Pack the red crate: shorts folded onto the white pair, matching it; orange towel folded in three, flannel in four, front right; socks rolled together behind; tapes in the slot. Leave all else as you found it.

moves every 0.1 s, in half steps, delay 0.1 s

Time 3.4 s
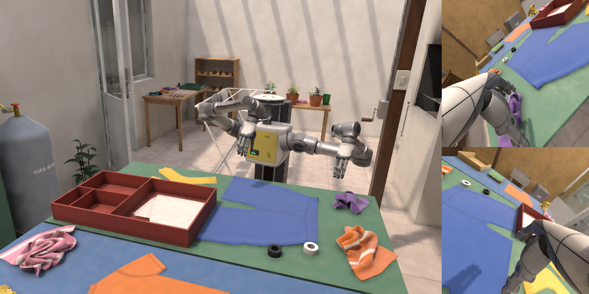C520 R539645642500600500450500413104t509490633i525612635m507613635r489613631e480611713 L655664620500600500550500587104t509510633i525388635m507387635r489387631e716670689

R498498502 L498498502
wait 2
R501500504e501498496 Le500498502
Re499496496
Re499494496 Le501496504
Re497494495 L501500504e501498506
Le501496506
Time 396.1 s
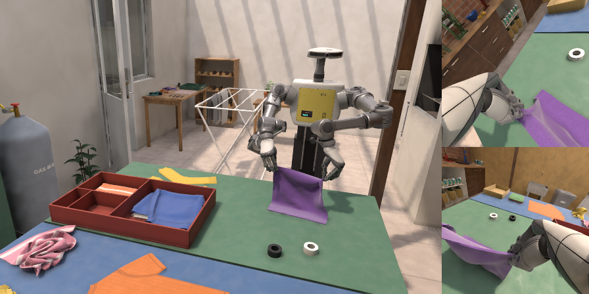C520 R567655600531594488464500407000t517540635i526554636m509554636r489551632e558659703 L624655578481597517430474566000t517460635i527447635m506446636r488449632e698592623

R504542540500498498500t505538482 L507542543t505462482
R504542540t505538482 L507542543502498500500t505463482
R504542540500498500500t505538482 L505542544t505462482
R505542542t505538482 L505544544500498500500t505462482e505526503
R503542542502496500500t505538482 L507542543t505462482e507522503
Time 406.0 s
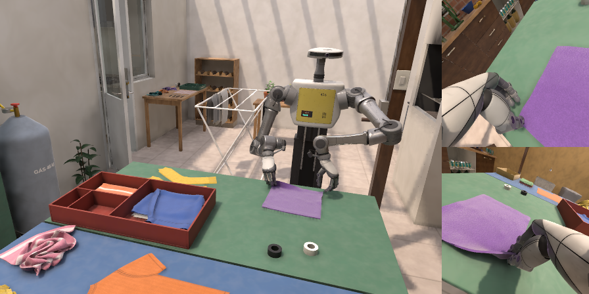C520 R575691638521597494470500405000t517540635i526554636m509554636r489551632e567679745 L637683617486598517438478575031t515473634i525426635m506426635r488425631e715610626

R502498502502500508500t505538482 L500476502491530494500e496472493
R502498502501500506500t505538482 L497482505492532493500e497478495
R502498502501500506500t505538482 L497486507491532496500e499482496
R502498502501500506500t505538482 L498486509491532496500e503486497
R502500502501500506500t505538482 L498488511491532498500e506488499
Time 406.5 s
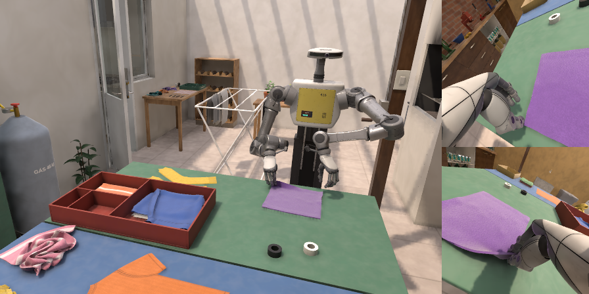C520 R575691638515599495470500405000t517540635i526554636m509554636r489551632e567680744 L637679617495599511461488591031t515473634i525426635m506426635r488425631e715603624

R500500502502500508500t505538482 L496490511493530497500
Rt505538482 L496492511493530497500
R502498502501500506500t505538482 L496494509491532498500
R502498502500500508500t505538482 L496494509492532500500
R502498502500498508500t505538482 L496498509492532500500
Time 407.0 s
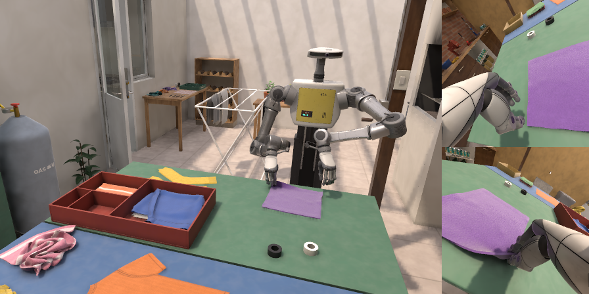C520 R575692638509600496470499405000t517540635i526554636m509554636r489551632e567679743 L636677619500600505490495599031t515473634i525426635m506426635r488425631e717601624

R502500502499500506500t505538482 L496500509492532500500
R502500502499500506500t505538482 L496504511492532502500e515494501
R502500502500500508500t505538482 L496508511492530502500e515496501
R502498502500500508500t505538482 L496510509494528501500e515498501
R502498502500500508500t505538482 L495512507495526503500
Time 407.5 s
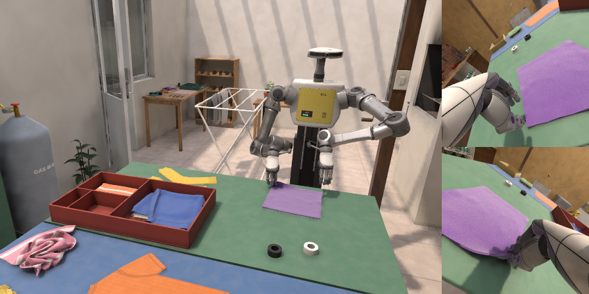C520 R575692638502600496470496405000t517540635i526554636m509554636r489551632e567679743 L634679621500600497519503598031t515473634i525426635m506426635r488425631e720600624

R502498502499500506500t505538482 L497510505495520503500
R500498502499500504500t505538482 L497508507496514501500
R500500502t505538482 L499504504498508500500
Rt505538482 L498500502500504502500
Rt505538482 L500498502
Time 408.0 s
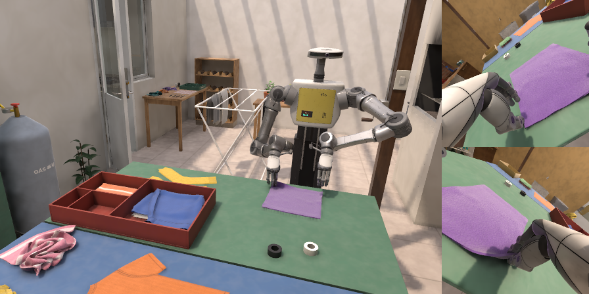C520 R575692638499600495470495405000t517540635i526554636m509554636r489551632e567679743 L634681622499600494530506595031t515473634i525426635m506426635r488425631e722601625

Rt505538482
Rt505538482
Rt505538482
Rt505538482
Rt505538482
Rt505538482
Rt505538482
Rt505538482
Rt505538482
Rt505538482
Rt505538482
Rt505538482i493479490
Rt505538482
Rt505538482
Rt505538482
Rt505538482
Rt505538482
Rt505538482
Rt505538482
Rt505538482
Rt505538482
Rt505538482
Rt505538482
Rt505538482
Rt505538482
Rt505538482
Rt505538482
Rt505538482
Rt505538482
Rt505538482
Rt505538482
Rt505538482
Rt505538482
Rt505538482
Rt505538482
Rt505538482
Rt505538482
Rt505538482
Rt505538482
Rt505538482
Rt505538482
Rt505538482
Rt505538482
Rt505538482
Rt505538482
Rt505538482
Rt505538482
Rt505538482
Rt505538482
Rt505538482
Rt505538482 L500500502
Rt505538482 L502506502
Rt505538482 L502516502500502500500
Rt505538482 L505526503500504500500
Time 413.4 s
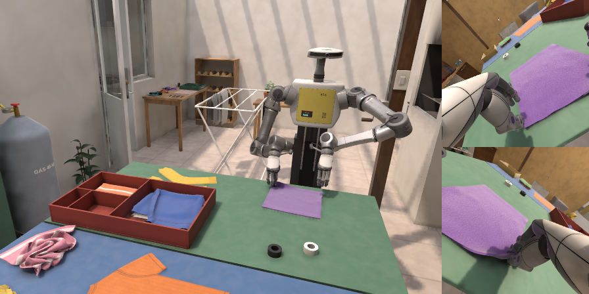C520 R575692638499600495470495405000t517540635i526554636m509554636r489551632e567679743 L634682622498600495530506595031t515473634i525426635m506426635r488425631e723602625

Rt505538482 L505532503500504500500
Rt505538482 L507532503500504500500e501516504
Rt505538482 L505530503500504500500
R500498502t505538482 L505524503
Rt505538482 L503516503500502500500
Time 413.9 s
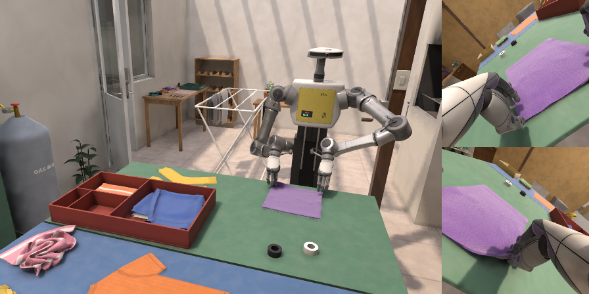C520 R575692638499600495470495405000t517540635i526554636m509554636r489551632e567679743 L635690622499600495534505594031t515473634i525426635m506426635r488425631e723607626

Rt505538482 L502508502
Rt505538482
Rt505538482 L500498502
Rt505538482
Rt505538482
Rt505538482
Rt505538482
Rt505538482 L500502502
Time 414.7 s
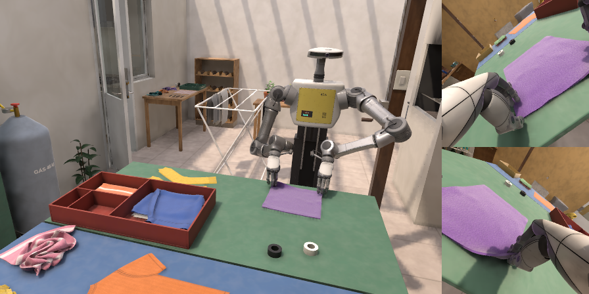C520 R575692638499600495470495405000t517540635i526554636m509554636r489551632e567679743 L635692622499600495535505594031t515473634i525426635m506426635r488425631e724608626

Rt505538482 L500504502
Rt505538482 L500504502
Rt505538482 L500502502
Rt505538482 L500504502
Rt505538482 L500504502
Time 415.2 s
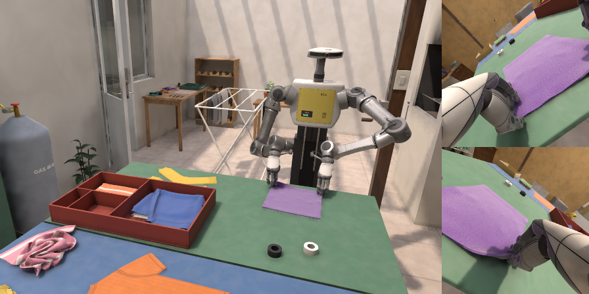C520 R575692638499600495470495405000t517540635i526554636m509554636r489551632e567679743 L635693622499600495535505594031t515473634i525426635m506426635r488425631e723609627

Rt505538482 L500504502
Rt505538482 L500502502
Rt505538482 L500502502
Rt505538482 L500504502
Rt505538482 L500504502
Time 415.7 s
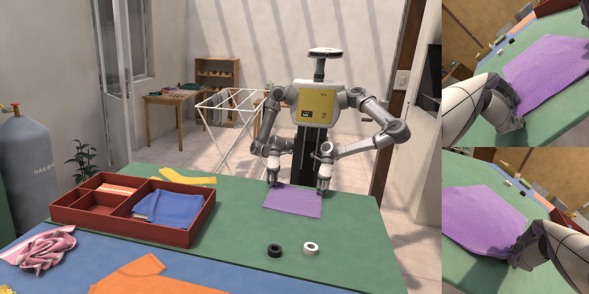C520 R575692638499600495470495405000t517540635i526554636m509554636r489551632e567679743 L635694622498600495535505594031t515473634i525426635m506426635r488425631e723610627

Rt505538482 L500498502
Rt505538482 Lm501499500
Rt505538482
Rt505538482 Li501500501
Rt505538482
Rt505538482 Lm500500501
Rt505538482 Li500499500
Rt505538482
Rt505538482
Rt505538482 L500502502m499500500
Rt505538482
Rt505538482
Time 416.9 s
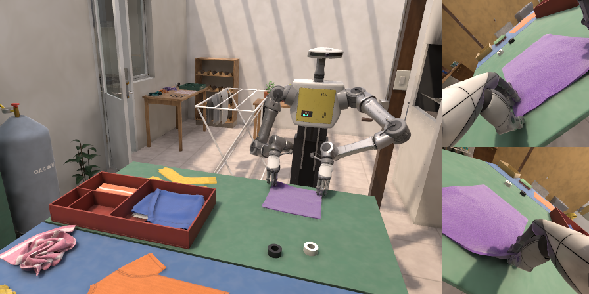C520 R575692638499600495470495405000t517540635i526554636m509554636r489551632e567679743 L635694622498600495535505594032t515473634i525425635m506425635r488425631e723610627

Rt505538482 Li500499500
Rt505538482
Rt505538482 Lm500499500
Rt505538482
Rt505538482
Rt505538482 Lm501500500
Rt505538482 Lt500499501i500502500m501502500r500503500
Rt505538482 Lt501496501i500505500m500505500r500505500
Rt505538482 Li500505500r500505500
Rt505538482 Lt501494500i500506500m500505500r500505500
Rt505538482 Lt501494500i500506500m500505500r500505500
Rt505538482 Lt501494500i500506500m500505500r500505500
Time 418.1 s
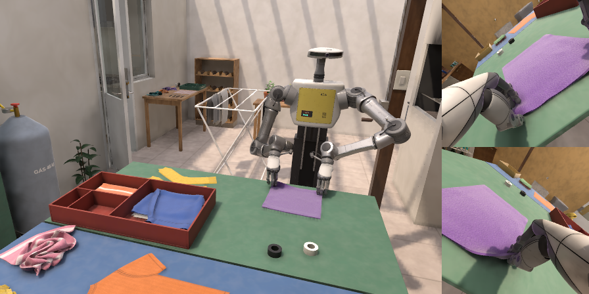C520 R575692638499600495470495405000t517540635i526554636m509554636r489551632e567679743 L635694622498600495535505594020t515468635i525432636m507432635r488432631e723610627

Rt505538482 Lt501494500i500506500m500505500r500505500
Rt505538482 Lt501494500i500506500m500505500r500505500
Rt505538482 Lt501494500i500507500m500505500r500505500
Rt505538482 Lt501494500i500507500m500505500r500505500
Rt505538482 Lt501494499i500508499m500505500r500506500
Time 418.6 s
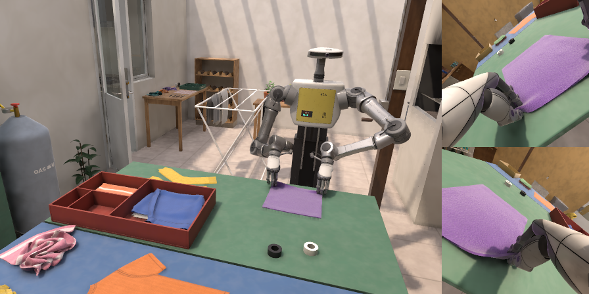C520 R575692638499600495470495405000t517540635i526554636m509554636r489551632e567679743 L635694622498600495535505594004t517461635i525441637m507440636r488440632e723610627

Rt505538482 L500504502500502500500t501493499i499508498m500505500r500506500
Rt505538482 L500502502t501496499i499503499m500506500r500506500
Rt505538482 Lm500506499
Rt505538482 Lt501493498i499504499m500502499
Rt505538482 Lt503479493i498511496m499505497
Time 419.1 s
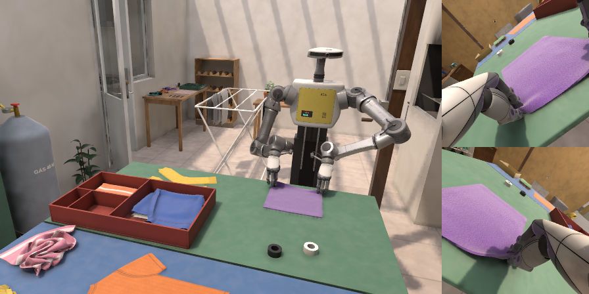C520 R575692638499600495470495405000t517540635i526554636m509554636r489551632e567679743 L635694622498600495535506593002t516462636i525443636m507444636r488448632e724610627

Rt505538482 Lt504467486i496517492m499508495
Rt505538482 Lt505460481i494521490m499511494r500501500
Rt505538482 Lt505462482
Rt505538482 Lt505462482i493520491
Rt505538482 Lt505463482
Rt505538482 Lt505462482
Rt505538482 Lt505462482
Rt505538482 Lt505462482
Rt505538482 Lt505462481
Rt505538482 Lt505462481
Rt505538482 Lt505462481
R502492502t505538482 L500496500t505462481
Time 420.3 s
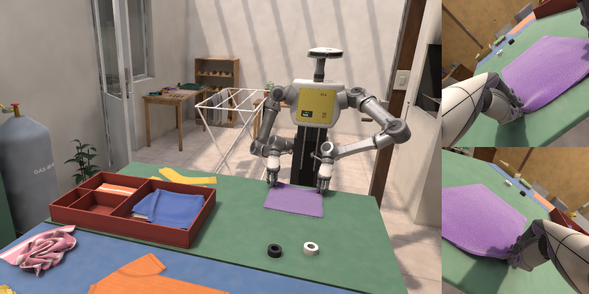C520 R575692638499600495470495405000t517540635i526554636m509554636r489551632e567679743 L635694622498600495535506593000t517459635i527445636m507444636r488449632e724610627

R502486500502500500500t505538482 L500488498502500500500t505462482
R504480499t505538482 L499478494t505462482
R503474497502502500500t505538482 L496468491504500499500t505462481m499511494
R503470495504502499500t505538482 L495462487t505462481i493521490
R503468493506502499500t505538482 L494460483504500499500t505462481e494458491
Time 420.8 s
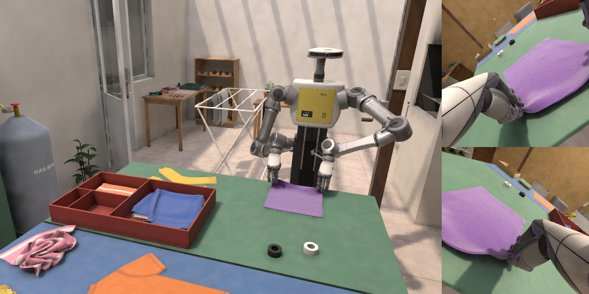C520 R576687637499600497469497405000t517540635i526554636m509554636r489551632e567678738 L634688620499600497535503594000t517459635i527445636m506444636r488449632e724605626

R500466490506502499500t505538482 L493460479505500497500t505462482i493521490e494456491
R497466488t505538482 L491462477505500497500t505462482e494462493
R495466485504502499500t505538482 L491464475506498499500t505462482i494522490
R491466479506502499500t505538482 L490464472505500497500t505463482
R490468472507502496500t505538482 L489466468505500497500t505463482
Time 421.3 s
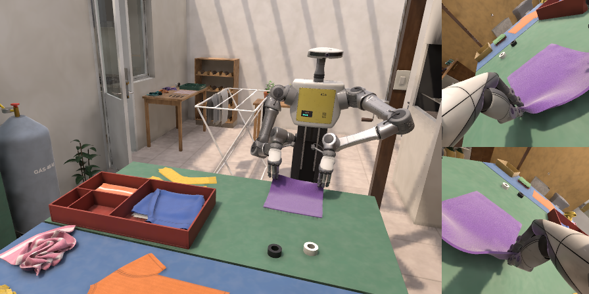C520 R575678633500600502468502405000t517540635i526554636m509554636r489551632e567675727 L632679613501600503535497594000t517458635i527444636m506444636r488449632e723594624

R487470468507502496500t505538482 L487470466506500499500t505463482
R487474466506500499500t505538482 L486476464506500499500t505463482
R486478464506500499500t505538482 L486480464505500497500t505463482e481474496
R486482464508502498500t505538482 L486482462507500496500t505463482e476474495
R486486462509502496500t505538482 L485486460509500496500t505463482e474478495
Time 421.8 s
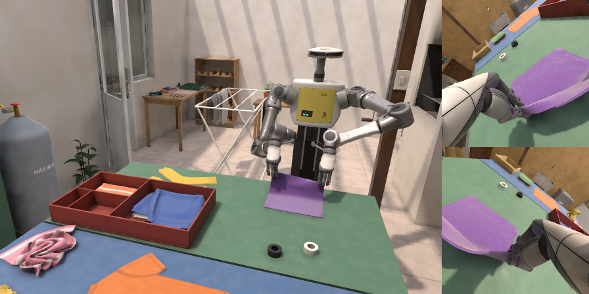C520 R572672623503600509467509406000t517540635i526554636m509554637r489551632e565669714 L629673603503600509535490593000t517458635i527444636m506444636r488449632e719587623

R483490461509502496500t505538482 L485488458509500496500t505463482e472482496
R485488458509502496500t505538482 L483488457509500496500t505463482
R485496460510502498500t505538482 L485496460510500498500t505463482
R485500460508500498500t505538482 L485498460508500498500t505463482
R486504462507500496500t505538482 L485504460507500496500t505463482
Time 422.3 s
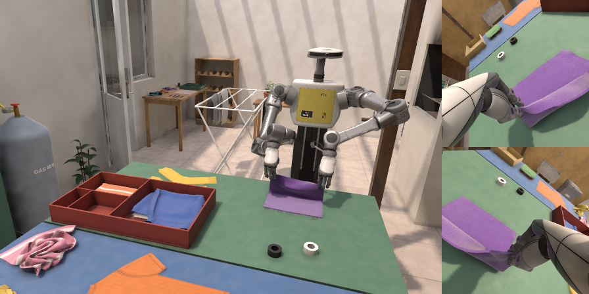C520 R568671612507598519466520408000t517540635i526554636m509554637r489551632e564661701 L624672592507598519534480592000t517458635i527444636m506444636r488449632e712584622

R486508464507500496500t505538482 L486508462507500496500t505463482
R487512468508500498500t505538482 L487512466507500496500t505463482
R490512473506500499500t505538482 L490512472505500497500t505463482
R494510481t505538482 L494510481504500499500t505463482e471508500
R496506489502500498500t505538482 L497506488t505463482
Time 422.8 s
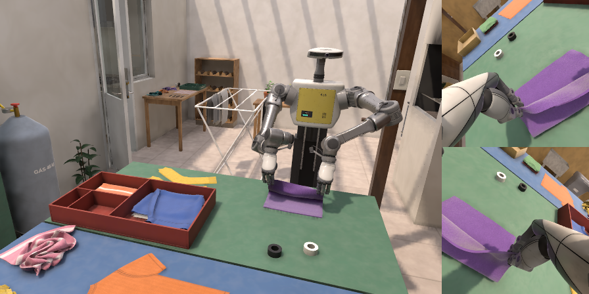C520 R565674604509596525467527410000t517540635i526554636m509554637r489551632e564655694 L621675583509596526534472590000t517458635i527444636m506444635r488449632e704585622

R499502496t505538482 L499500496500500500500t505463482
R500498500t505538482 Lt505463482
Rt505538482 L500498502t505463482
Rt505538482 Lt505463482
Rt505538482 Lt505463482
Rt505538482 Lt505463482
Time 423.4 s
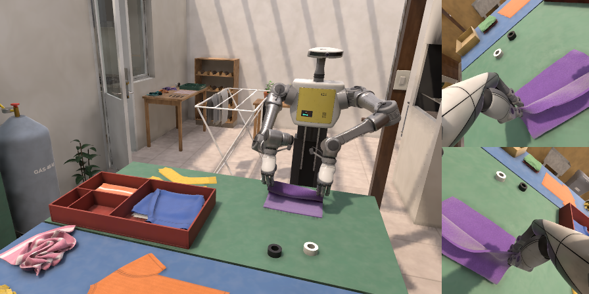C520 R564675603510596526467528410000t517540635i526554636m509554637r489551632e564654694 L621675582509596526534472590000t517458635i527444636m506444635r488449632e703586622

Rt505538482 Lt505463482
Rt505538482 Lt505463482
Rt505538482 Lt505463482
Rt505538482 Lt505463482
Rt505538482 Lt505463482
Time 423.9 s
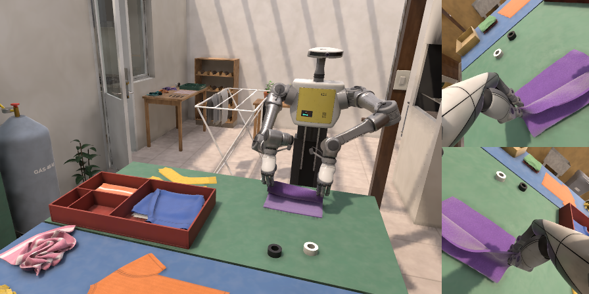C520 R564675603510596526467528410000t517540635i526554636m509554637r489551632e564654694 L621675582509596526534472590000t517458635i527444636m506444635r488449632e703586622

Rt505538482 Lt505463482
Rt505538482 Lt505463482
Rt505538482 Lt505463482
Rt505538482 Lt505463482
Rt505538482 Lt505463482
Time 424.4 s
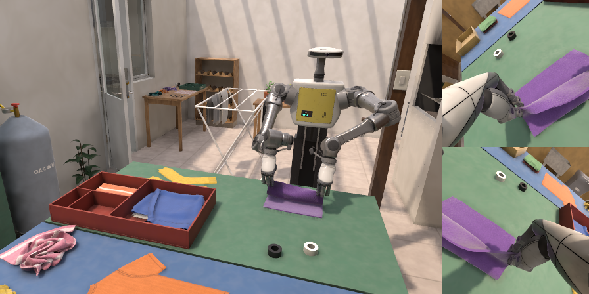C520 R564675603510596526467528410000t517540635i526554636m509554637r489551632e564654694 L621675582509596526533472590000t517458635i527444636m506444635r488449632e703586622

Rt505538482 Lt505463482
Rt505538482 Lt505463482
Rt505538482 Lt505463482
Rt505538482 Lt505463482
Rt505538482 Lt505463482
Rt505538482 Lt505463482
Rt505538482 Lt505463482
Rt505538482 Lt505463482
Rt505538482 Lt505463482
Rt505538482 Lt505463482
Rt505538482 Lt505463482
Rt505538482 Lt505463482
Rt505538482 Lt505463482
Rt505538482 Lt505463482
Rt505538482 Lt505463482
Rt505538482 Lt505463482
Rt505538482 Lt505463482
Rt505538482 Lt505463482
Rt505538482 Lt505463482
Rt505538482 Lt505463482
Rt505538482 Lt505463482
Rt505538482 Lt505463482
Rt505538482 Lt505463482
Rt505538482 Lt505463482
Rt505538482 Lt505463482
Rt505538482 Lt505463482
Rt505538482 Lt505463482
Rt505538482 Lt505463482
Rt505538482 Lt505463482
Rt505538482 Lt505463482
Rt505538482 Lt505463482
Rt505538482 Lt505463482
Rt505538482 Lt505463482
Rt505538482 Lt505463482
Rt505538482 Lt505463482
Rt505538482 Lt505463482
Rt505538482 Lt505463482
Rt505538482 Lt505463482
Rt505538482 Lt505463482
Rt505538482 Lt505463482
Rt505538482 Lt505463482
Rt505538482 Lt505463482
Rt505538482 Lt505463482
Rt505538482 Lt505463482
Rt505538482 Lt505463482
Rt505538482 Lt505463482
Rt505538482 Lt505463482
Rt505538482 Lt505463482
Rt505538482 Lt505463482
Rt505538482 Lt505463482
Rt505538482 Lt505463482
R503498503t505538482 L501498504t505463482 B501500500
R504498507t505538482 L504498507t505463482 B503500500
R504500511t505538482 L504498511t505463482 B505500500
R503500514t505538482 L505500513t505463482 B506500500
R506498517t505538482 L505500515t505463482 B508500500
R507498521t505538482 L507498521t505463482 B509500500
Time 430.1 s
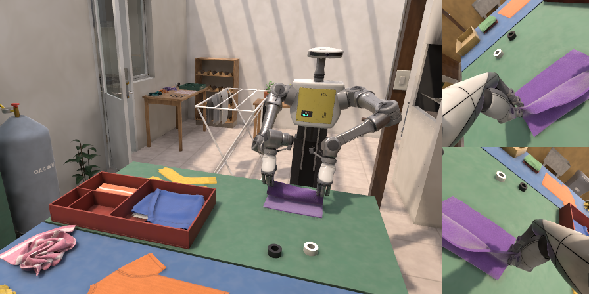C520 R564675603510596526467527410000t517540635i526554636m509554637r489551632e563656693 L621676582509596526533472590000t517458635i527444636m506444635r488449632e704585619

R507498523t505538482 L507498523t505463482 B511500500
R507498525t505538482 L508498527t505463482 B512500500
R508498527t505538482 L508498527t505463482 B513500500
R508500529t505538482 L510498528t505463482 B514500500
R511498530t505538482 L511496530t505463482 B516500500
